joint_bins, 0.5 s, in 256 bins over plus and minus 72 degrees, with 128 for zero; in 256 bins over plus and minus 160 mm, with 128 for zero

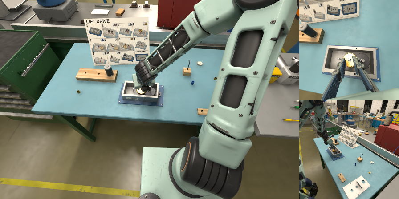R joints 20 38 54 134 -108 33 -75, 460 196 98, 45 13 -88, 28 -96 0, 26. Torso joints 430. Base. Camera -10 137 692, 54 2 -84, 3 -100 0

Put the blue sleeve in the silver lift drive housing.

147 113 130 127 158 117 103 58 128 128 128 128
